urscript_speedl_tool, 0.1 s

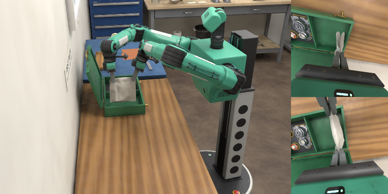R -197 843 1754, 7 100 1, 13 0 -99, 4. L -78 841 1770, -39 92 -4, 12 1 -99, 4. Base. Camera 1064, 0 48 88, 100 1 0

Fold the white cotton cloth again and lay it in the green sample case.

speedl(in_tool([0.000, 0.000, 0.000, 0.00, 0.00, 0.00]), a=5) # right
rq_move(251) # right
speedl(in_tool([0.000, 0.000, 0.000, 0.00, 0.00, 0.00]), a=5) # left
rq_move(252) # left
set_base([0.000, 0.000, 0.00])
